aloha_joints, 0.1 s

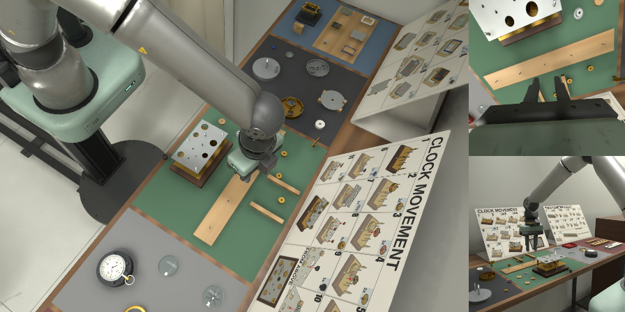R joints 10 36 20 98 -15 49 31, 575 46 925, 0 1 -100, 25 97 1, 30. Torso joints 516. Base. Camera 693 -234 1586, -23 39 -89, 85 53 1
[0.178, 0.621, 0.353, 1.707, -0.258, 0.863, 0.540, 0.27, 0.516, 0.000, 0.000, 0.000]

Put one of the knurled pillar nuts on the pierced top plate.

[0.213, 0.733, 0.429, 1.567, -0.352, 0.920, 0.244, 0.27, 0.516, 0.000, 0.000, 0.000]
